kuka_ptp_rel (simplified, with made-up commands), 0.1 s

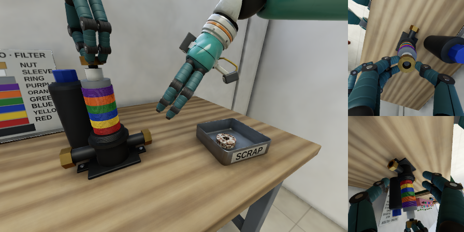R joints 73 59 -57 104 -81 63 73, 470 -70 160, 7 57 -82, -96 26 10, 70, tips 0 -44 146, 12 43 147, -12 43 146. L joints 123 43 -103 80 -58 79 91, 506 75 258, -1 0 -100, 79 61 0, 29, tips 0 27 145, 12 -20 147, -12 -19 146. Torso joints 480. Base. Head -12 24. Camera 198 -20 253, 89 -20 -41, -22 -98 0

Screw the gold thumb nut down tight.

R: GRIP(70.9)
L: PTP_REL {A1 -1.04, A2 0.11, A3 1.81, A4 0.05, A5 -1.41, A6 1.06, A7 -11.04}
L: GRIP(13.3)
